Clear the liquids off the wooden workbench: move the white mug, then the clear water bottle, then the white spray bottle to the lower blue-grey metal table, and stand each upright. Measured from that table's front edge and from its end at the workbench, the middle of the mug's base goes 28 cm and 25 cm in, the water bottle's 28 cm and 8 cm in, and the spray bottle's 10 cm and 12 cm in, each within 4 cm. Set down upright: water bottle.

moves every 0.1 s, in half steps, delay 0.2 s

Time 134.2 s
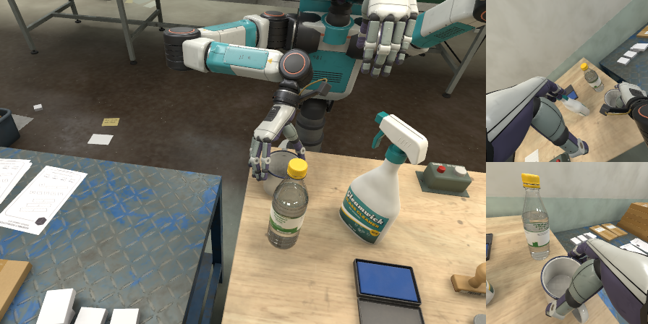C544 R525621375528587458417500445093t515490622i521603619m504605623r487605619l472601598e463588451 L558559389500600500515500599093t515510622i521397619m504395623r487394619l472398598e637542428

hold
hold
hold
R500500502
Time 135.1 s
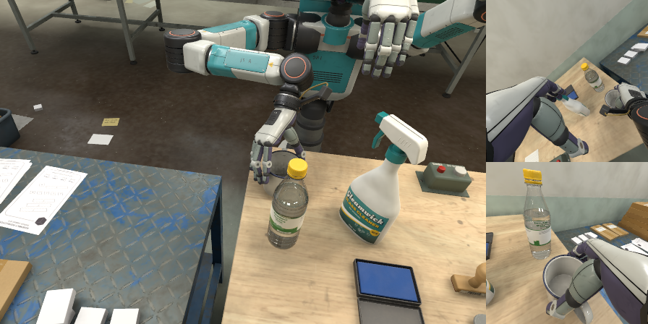C544 R526622374528587459417500444093t515493622i521601620m504602623r488602620l472600599e463589450 L558559388500600500515500599093t515510622i521397619m504395623r487394619l472398598e637542428

Ri500503499m500495500r500495500l500497502 L498500500
Rt500499500m500495500r500496500l500498501
Rt500499500m500495500r500496500l500501500
Rm500495500r500496500l500498501
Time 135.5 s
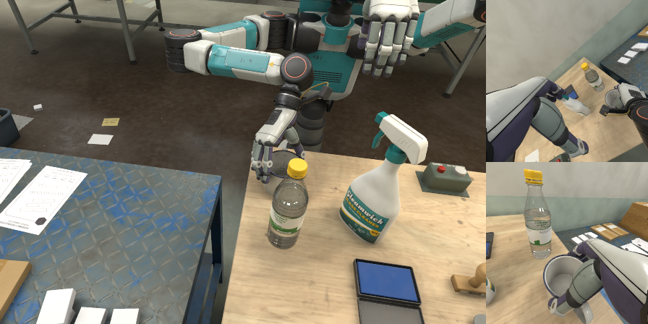C544 R526622375528587459417500444086t515498622i521603619m504596623r488597620l472596601e463589450 L558559388500600500515500599093t515510622i521397619m504395623r487394619l472398598e637542429

Rm500495500r500496500l501497502
Rt500502500i500499500m500499500r500500499
R502498502500498500500t500507501i500497501r500501500
Rt500512501i500495502m500498500
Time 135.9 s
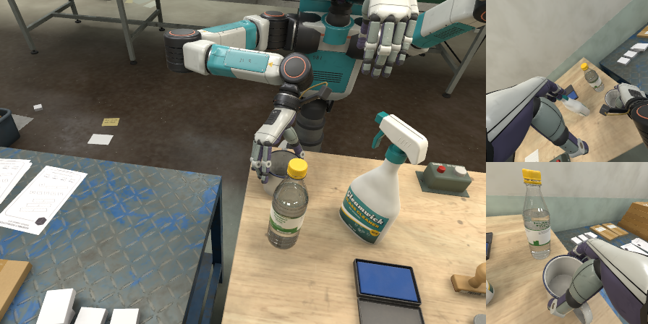C544 R526622375528587458417500445085t515497622i521603619m504591623r488591620l472594602e463589451 L558559388500600500515500599093t515510622i521397619m504395623r487394619l472398598e637542428

Rt500513501i500495502m500496500
R500496500i500495501m500494500 L500498500
R500492500t500511500i499494502m500493500r500499500l500499501
R502484500
